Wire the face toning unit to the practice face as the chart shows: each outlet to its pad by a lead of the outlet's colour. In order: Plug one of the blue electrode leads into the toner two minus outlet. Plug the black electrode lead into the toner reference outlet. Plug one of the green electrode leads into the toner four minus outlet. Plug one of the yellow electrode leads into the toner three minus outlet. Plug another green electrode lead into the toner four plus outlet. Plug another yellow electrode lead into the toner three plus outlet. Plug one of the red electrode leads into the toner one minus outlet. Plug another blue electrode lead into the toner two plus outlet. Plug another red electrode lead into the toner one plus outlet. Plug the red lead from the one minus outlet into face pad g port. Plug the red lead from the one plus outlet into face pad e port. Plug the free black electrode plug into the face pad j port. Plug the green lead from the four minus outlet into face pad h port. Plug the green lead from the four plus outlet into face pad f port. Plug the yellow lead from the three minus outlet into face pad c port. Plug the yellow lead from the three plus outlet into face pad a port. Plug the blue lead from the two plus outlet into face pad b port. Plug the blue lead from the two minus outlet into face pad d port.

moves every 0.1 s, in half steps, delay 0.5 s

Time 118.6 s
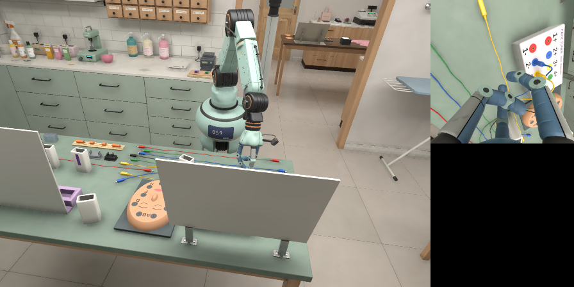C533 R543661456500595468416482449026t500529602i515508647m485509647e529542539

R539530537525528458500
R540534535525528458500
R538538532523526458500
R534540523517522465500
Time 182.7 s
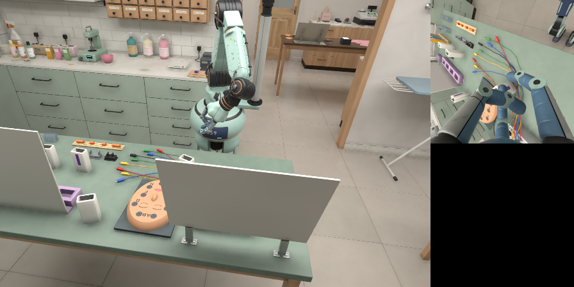C533 R492639495439577519573564477026t500528603i515509647m485509646e516535548

B506463500
B505462500
B505462500
B505462500
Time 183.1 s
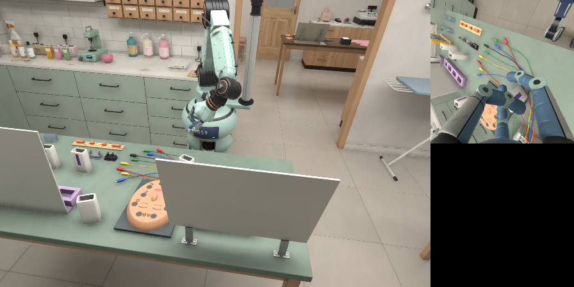C533 R479639495439577519573564477025t500528603i515509647m485509646e503535548

B505462500
B505463500
B506465500
B505467500
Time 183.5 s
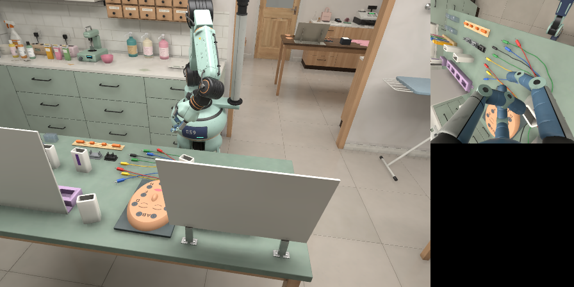C533 R462639494439577519573564477026t500528602i515509647m485509646e486535548

B504469500
B504471500
B504473500
B504476500
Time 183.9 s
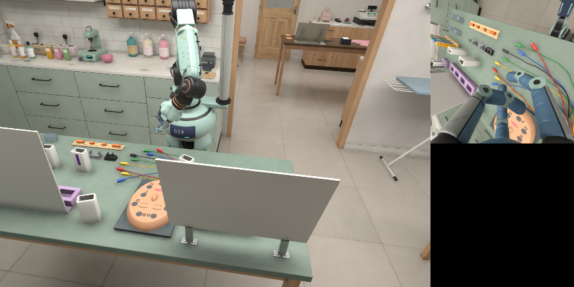C533 R445639494439577519573564477025t500528603i515509647m485509646e470535548

B503480500
R502500500 B502484500
B502488500
B501492500
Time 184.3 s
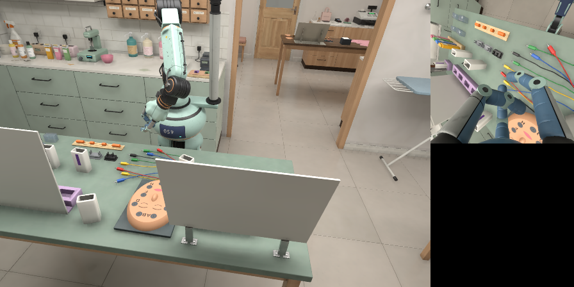C533 R431639494439577519573564477026t500528602i515509647m485509646e456535547

B500495500
hold
hold
hold
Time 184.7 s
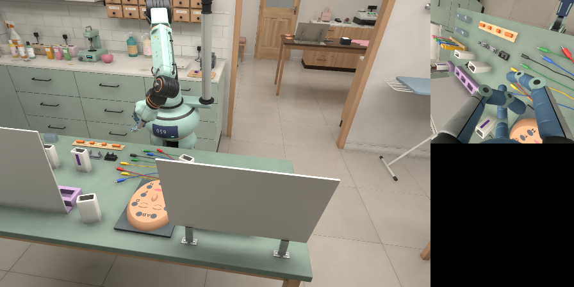C533 R423639493439577519573564477025t500528603i515509647m485509646e447535547

hold
hold
hold
hold
